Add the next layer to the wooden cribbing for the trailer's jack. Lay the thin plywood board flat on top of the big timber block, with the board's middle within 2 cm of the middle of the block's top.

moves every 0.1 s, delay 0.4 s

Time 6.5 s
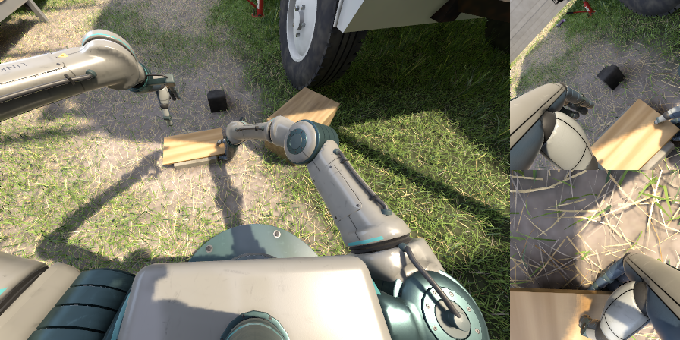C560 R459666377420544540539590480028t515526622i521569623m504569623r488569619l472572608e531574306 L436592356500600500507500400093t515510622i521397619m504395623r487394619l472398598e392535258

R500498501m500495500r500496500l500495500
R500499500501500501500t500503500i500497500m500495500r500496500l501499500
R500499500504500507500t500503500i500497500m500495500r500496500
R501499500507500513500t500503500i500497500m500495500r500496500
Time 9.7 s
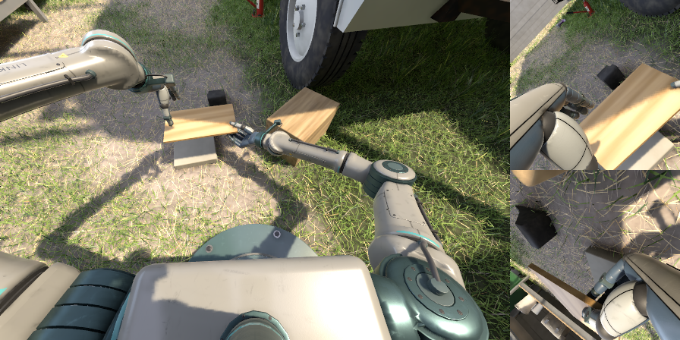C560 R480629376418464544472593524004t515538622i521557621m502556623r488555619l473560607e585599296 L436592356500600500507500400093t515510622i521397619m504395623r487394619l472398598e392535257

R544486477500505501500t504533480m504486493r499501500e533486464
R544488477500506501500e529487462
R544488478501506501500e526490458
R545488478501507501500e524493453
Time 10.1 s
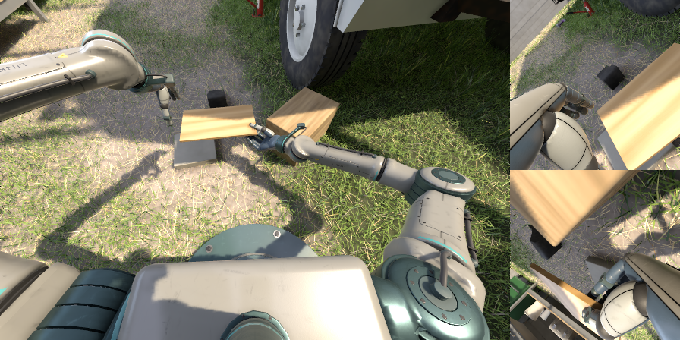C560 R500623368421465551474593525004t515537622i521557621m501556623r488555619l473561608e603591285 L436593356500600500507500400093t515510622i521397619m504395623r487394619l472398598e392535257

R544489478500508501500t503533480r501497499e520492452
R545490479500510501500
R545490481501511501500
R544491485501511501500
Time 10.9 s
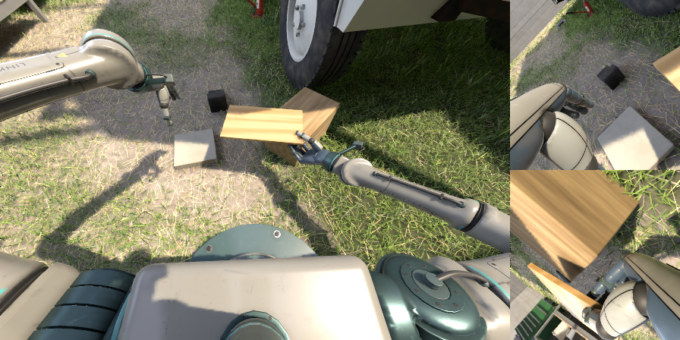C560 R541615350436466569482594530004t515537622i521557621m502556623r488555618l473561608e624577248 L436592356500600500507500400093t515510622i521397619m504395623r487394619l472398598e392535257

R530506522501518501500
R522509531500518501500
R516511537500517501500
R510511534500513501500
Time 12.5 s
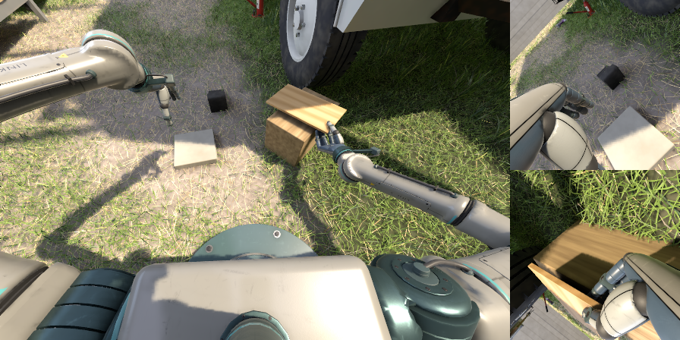C560 R572622368482468593500594533004t515538622i520557622m502556623r488555619l473561608e623581250 L436593356500600500507500400093t515510622i521397619m504395623r487394619l472398598e392535258

R499503500
R500501500499500500500
Rt502531481i500487495m501484492
hold
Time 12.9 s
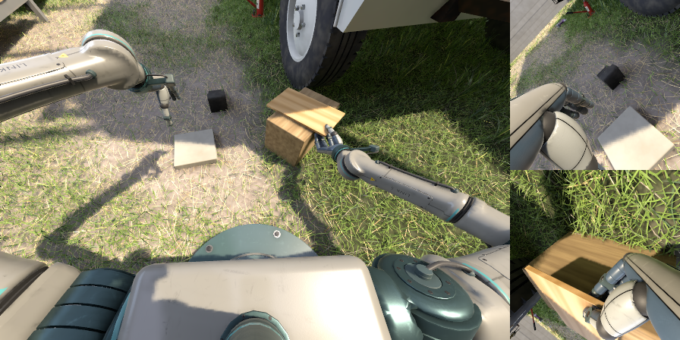C560 R572626368482480596504598521003t514538621i520557622m502556623r488556619l473561608e623581251 L436593356500600500507500400093t515510622i521397619m504395623r487394619l472398598e392535258

R500500500500500500500t501524488i500490497m501488495
Rt501509497i500496499m504495498r500499500
R500501500t501499500i500501500m503501500r500502500l500501500
Rt500497500i500503501m502503500r500504500l500504500
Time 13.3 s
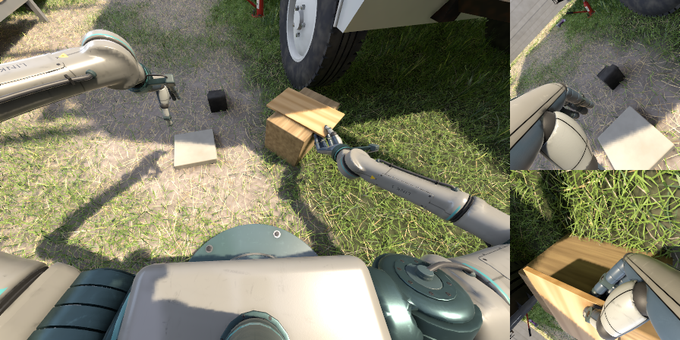C560 R572626368482483597504598518003t514539621i520558622m501556623r487555619l473561608e623581252 L436593356500600500507500400093t515510622i521397619m504395623r487394619l472398598e392535258

R500502500t500496499i500505500m501505499r500504500l500506500
Rt500482500i500517501m501518500r500512500l500513500
R501501498t500476500i500525500m501521499r500524500l501515499
R503501491t500481501i501517500m500515500l500513499
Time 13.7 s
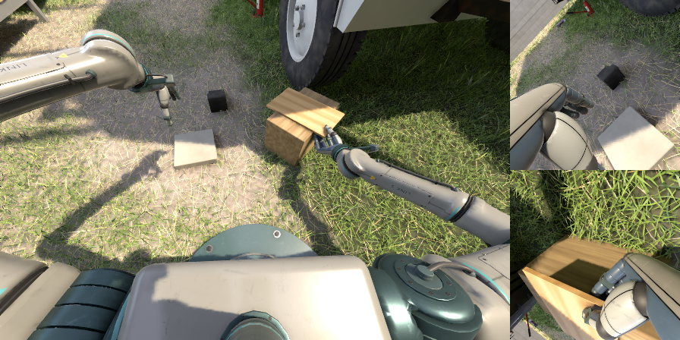C560 R572627368482483597505598518007t515537622i520559622m504558624r487557619l473562608e623581252 L436593356500600500507500400093t515510622i521397619m504395623r487394619l472398598e392535258

R505501482m499509499l500510498
R509500473500498500500m499504500
R513499469500495500500
R521496467500491500500e501466466
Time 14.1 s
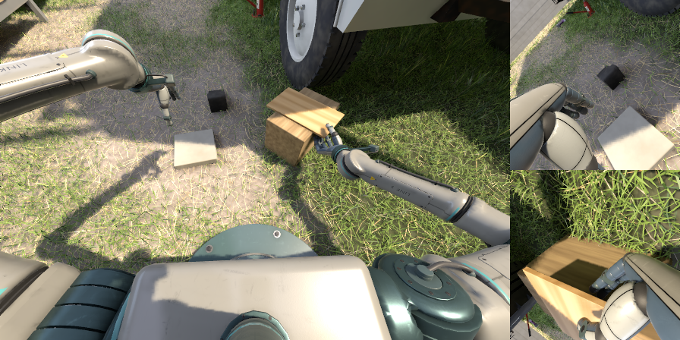C560 R572627367482483597504598519045t515518622i520580624m505577623r487575620l473576607e623581252 L436593356500600500507500400093t515510622i521397619m504395623r487394619l472398598e392535258

R527494469500489500500
R527494477500489500500
R525494486500490500500
R524494489500491500500
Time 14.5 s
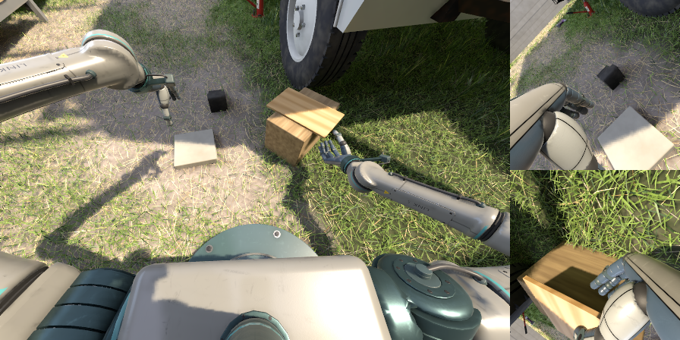C560 R577627355477482596503598519055t515513622i521582623m504582623r487583619l473584606e625573242 L436593356500600500507500400093t515510622i521397619m504395623r487394619l472398598e392535258

R523493491500492500500
R524492493500492500500
R525491494500492500500
R515494496500494500500
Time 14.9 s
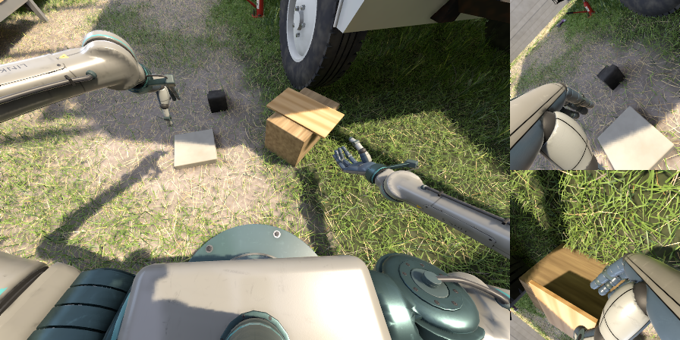C560 R587624346462483591500598519055t515513622i521582623m504583623r487583619l473584606e624565227 L436593356500600500507500400093t515510622i521397619m504395623r487394619l472398598e392535258

hold
R500499500
hold
hold
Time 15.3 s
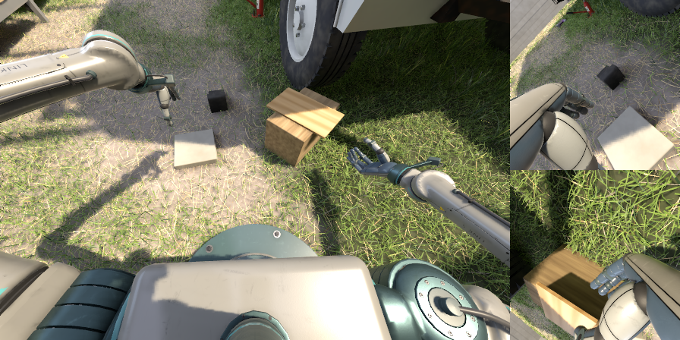C560 R597621343452483586498598519055t515513622i521582623m504583623r487583619l473584606e622573216 L436593356500600500507500400093t515510622i521397619m504395623r487394619l472398598e392535258

hold
hold
hold
hold
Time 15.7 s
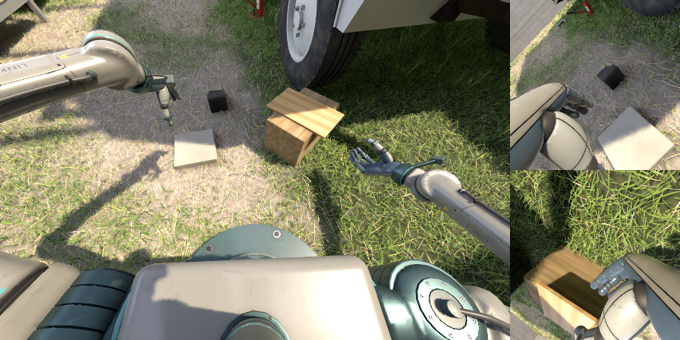C560 R597621342451483586498598519055t515513622i521582623m504583623r487583619l473584606e622573216 L436593356500600500507500400093t515510622i521397619m504395623r487394619l472398598e392535258

hold
hold
hold
hold
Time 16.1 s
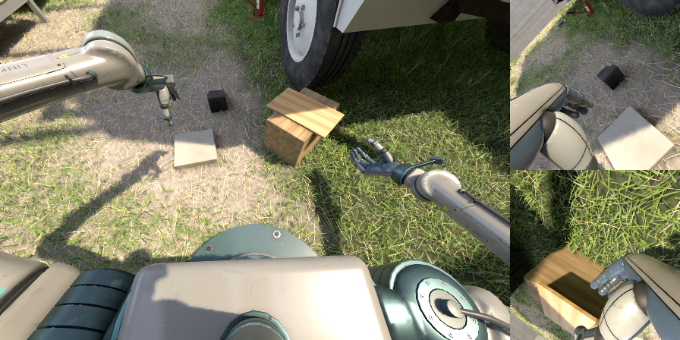C560 R597621342451483586498598519055t515513622i521582623m504583623r487583619l473584606e622573216 L436593356500600500507500400093t515510622i521397619m504395623r487394619l472398598e392535258

done
